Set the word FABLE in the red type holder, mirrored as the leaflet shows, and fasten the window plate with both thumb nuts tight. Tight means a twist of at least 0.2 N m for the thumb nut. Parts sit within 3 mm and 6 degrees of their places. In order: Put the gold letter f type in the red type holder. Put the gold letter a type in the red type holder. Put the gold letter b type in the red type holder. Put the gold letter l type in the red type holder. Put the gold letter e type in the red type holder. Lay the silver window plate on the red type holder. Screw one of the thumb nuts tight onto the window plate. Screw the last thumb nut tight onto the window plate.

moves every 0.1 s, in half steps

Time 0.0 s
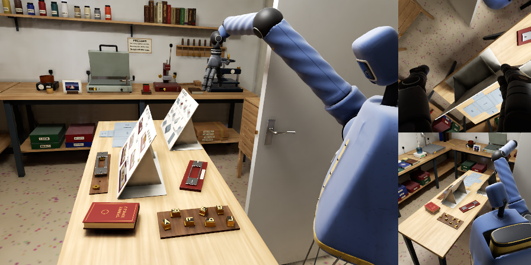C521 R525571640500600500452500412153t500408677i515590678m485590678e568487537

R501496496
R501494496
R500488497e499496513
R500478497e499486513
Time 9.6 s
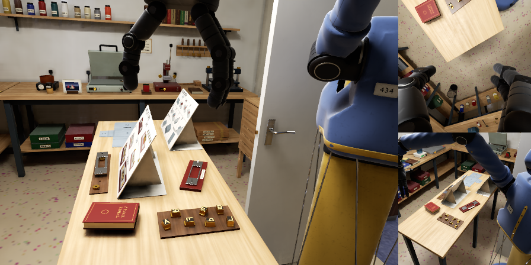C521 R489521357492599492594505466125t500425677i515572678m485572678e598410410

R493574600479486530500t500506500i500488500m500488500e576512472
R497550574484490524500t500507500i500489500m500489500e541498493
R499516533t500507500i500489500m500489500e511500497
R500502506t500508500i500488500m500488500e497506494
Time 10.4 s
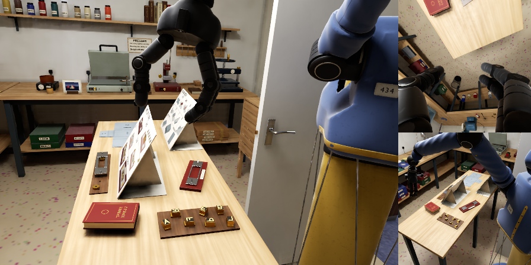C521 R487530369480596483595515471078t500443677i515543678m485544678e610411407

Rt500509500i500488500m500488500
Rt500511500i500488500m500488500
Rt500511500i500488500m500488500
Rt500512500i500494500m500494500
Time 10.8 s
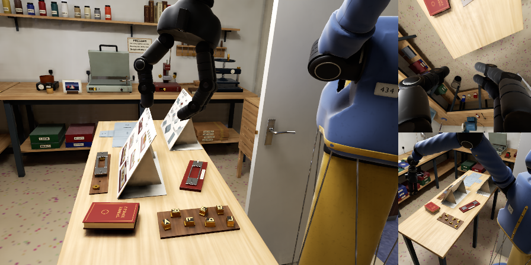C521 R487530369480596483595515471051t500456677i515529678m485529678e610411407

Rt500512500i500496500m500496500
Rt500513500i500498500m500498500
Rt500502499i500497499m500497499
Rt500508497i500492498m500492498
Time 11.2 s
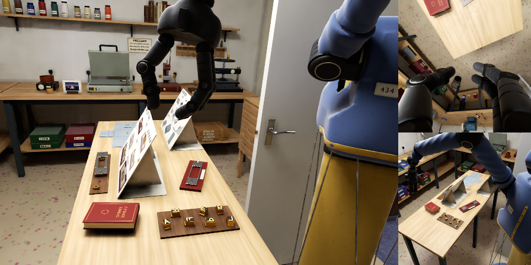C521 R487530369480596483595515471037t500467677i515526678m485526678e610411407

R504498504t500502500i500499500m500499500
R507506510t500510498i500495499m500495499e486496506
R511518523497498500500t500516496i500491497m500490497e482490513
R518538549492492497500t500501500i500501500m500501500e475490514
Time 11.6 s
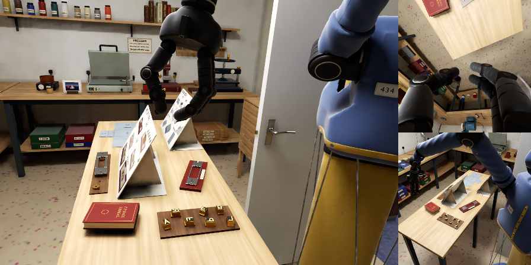C521 R489534372480596481595514472016t500480673i515518676m485518676e609409408

R525560574484488496500t500495502i500506501m500506501e459492516
R530576589477484494500i500508502m500509502e432488525
R530580595473480496500e402486538
R530582598475480497500i500502501e385494541
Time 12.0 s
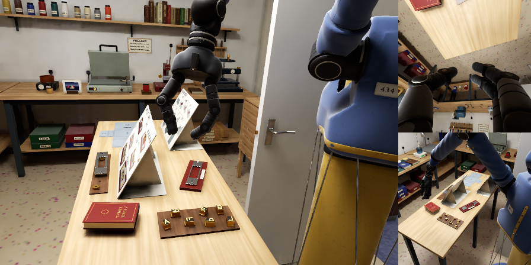C521 R494551391487592462598507483031t500472676i515526678m485526678e597406415

R533582595480480497500e378506537
R535582592490478499500e387518525
R534582591500478503500e400530513
R535582589507480504500
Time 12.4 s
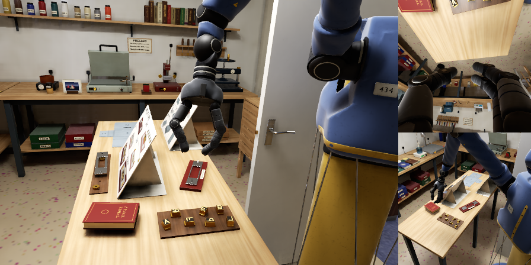C521 R501570411493589455600507499032t500472676i515527678m485526678e574409421

R534578591513482507500
R534580591521482507500
R533578586528484506500e475562446
R530574581528488506500e482562445
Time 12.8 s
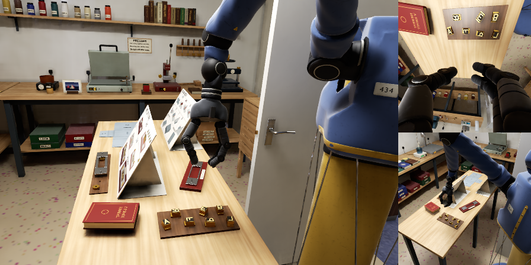C521 R508589431493595469598511513032t500472676i515527678m485526678e564419414

R528566574524490507500e479562451
R524552561517492503500e472554466
R516536547510494501500
R510522530
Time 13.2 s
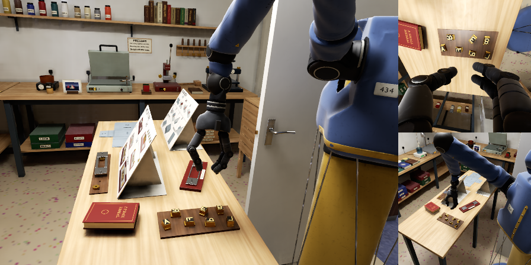C521 R512600443492597478597512520032t500472676i515527678m485526678e558430407

R508512517
hold
R504498501
hold
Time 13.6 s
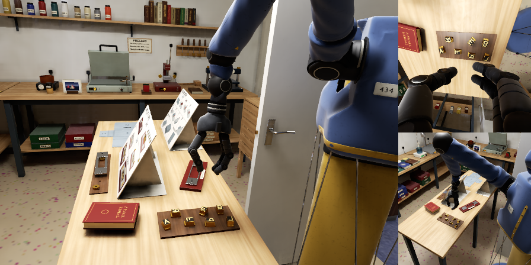C521 R512601445492597479597512520032t500472676i515527678m485526678e556431407

hold
hold
hold
R504494501
hold
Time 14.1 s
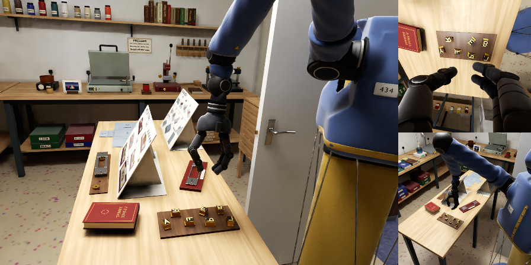C521 R512601445492597479597512520032t500472676i515527678m485526678e557431407

hold
R504496501
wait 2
R500502500
R496510496500502500500
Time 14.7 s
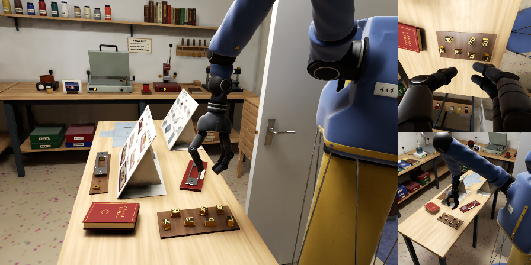C521 R512601445492597479597512520032t500472676i515527678m485526678e557432407

R486532489499508499500
R475558480496516496500
R463576475499524490500e442572484
R459586470507532487500e459580473
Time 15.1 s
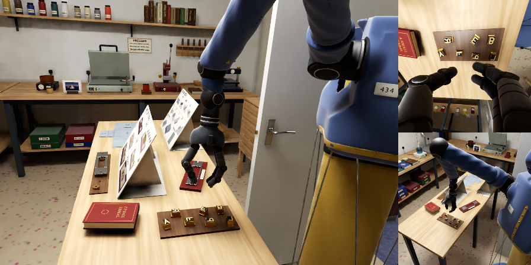C521 R506614440494598478599507508032t500472676i515527678m485526678e548443404

R463586472516532487500
R472580475523530486500
R482568482524524487500
R490554490518516493500e507572459
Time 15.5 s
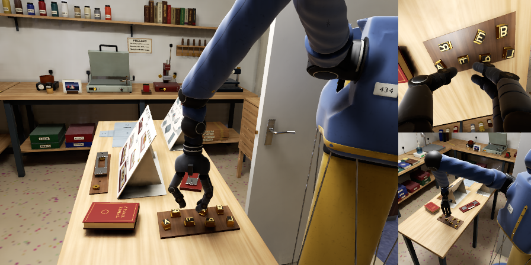C521 R499632435503600494599496486032t500472676i515527678m485526678e547460394

R496538496511508497500e510570462
R499522501506504500500e511556469
R503508503e506534483
Re500518494
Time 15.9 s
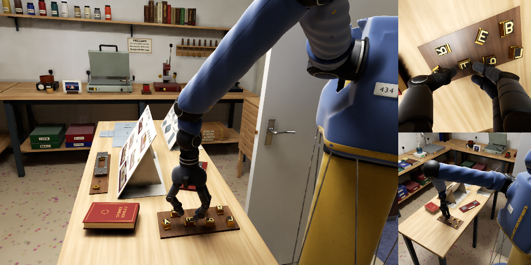C521 R498639434504600500598496481032t500472676i515527678m485526678e550470387

hold
R501498501
hold
hold
hold
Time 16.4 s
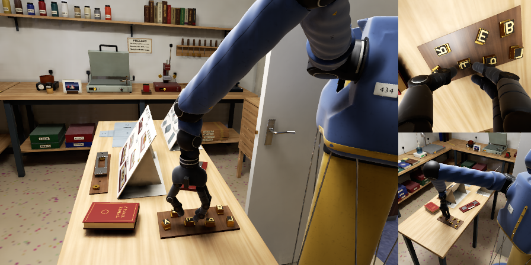C521 R498639434504600499598496482032t500472676i515527678m485526678e550471387

R501506501
R501516501
R501524501499500499500
R503526500e493548487
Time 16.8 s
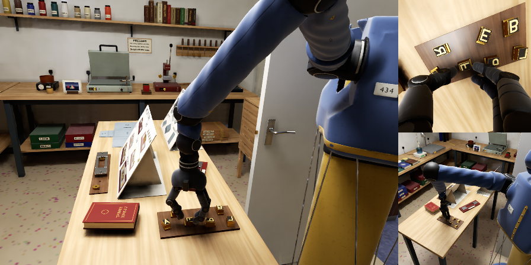C521 R498643434505600499598495482032t500472676i515527678m485526678e548474387

R501520501e508550477
R504510499e510542482
R504502501
hold
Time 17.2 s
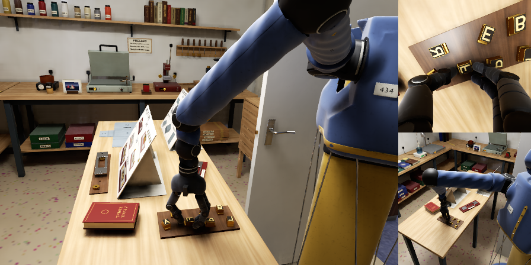C521 R498646434505600499598495482032t500472676i515527678m485526678e551482383

hold
hold
Rt500503500i500495500m500497500
Rt500509500m500491500
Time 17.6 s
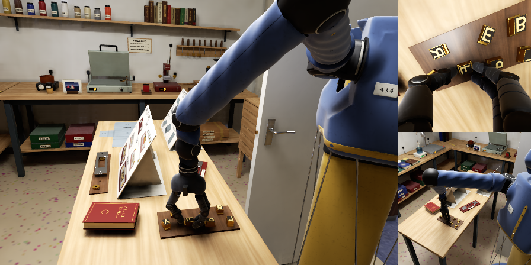C521 R498646434505600499598495482031t500473676i515526678m485526678e550482383

Rt500504501i500495500
Rt500504500i500500499m500496500
Rt500501499i500498499m500501500
Rt500506498i500495498m500499499
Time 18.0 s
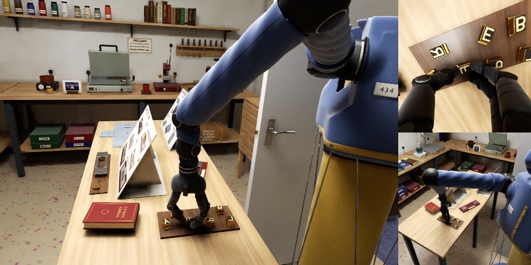C521 R498646434505600499598495482022t500478677i515524678m485520678e550482383

Rt500509497i500491498m500495498
Rt500512496i500489497m500492498
R501494501t500510496m500494498
R501484501i500488497m500496499
